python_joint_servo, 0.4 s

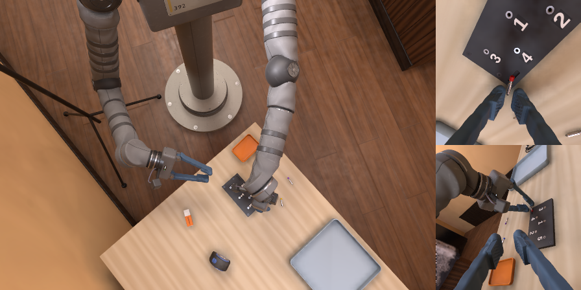R joints 13 23 -5 106 -122 71 -27, 587 -134 140, 53 80 -28, 54 -57 -62, 17. L joints 70 -6 -68 30 67 -86 -68, 757 41 23, 34 13 -93, -72 67 -17, 10. Camera 637 -111 1053, -14 5 -99, 32 95 0
right.servo_j([0.227, 0.398, -0.081, 1.845, -2.138, 1.248, -0.474])
right.gripper.move(0.017)
left.servo_j([1.225, -0.110, -1.194, 0.526, 1.162, -1.498, -1.191])
left.gripper.move(0.010)

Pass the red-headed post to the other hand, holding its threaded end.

left.servo_j([1.206, -0.114, -1.251, 0.574, 1.081, -1.503, -1.088])
